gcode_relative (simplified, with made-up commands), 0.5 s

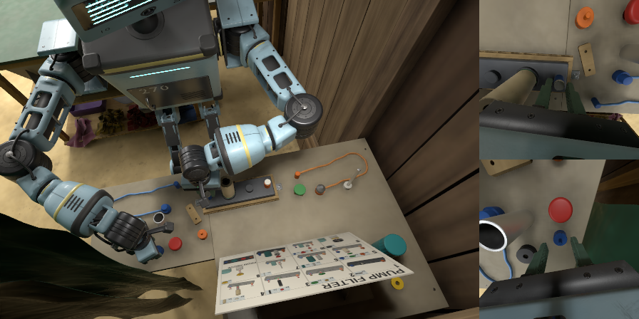R 574 -127 51, 0 0 -100, 93 36 0, 44. L 437 58 73, 1 1 -100, -17 -99 -1, 27. Base. Camera 786 148 889, -48 4 -87, 18 98 -6

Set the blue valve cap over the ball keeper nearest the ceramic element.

T1 G91 G1 X2.4 Y0.4 Z-27.4 A-0.2 B0.1 C0.6 S22.0
T2 G91 G1 X0.0 Y0.0 Z0.0 A0.0 B0.0 C0.5 S30.8
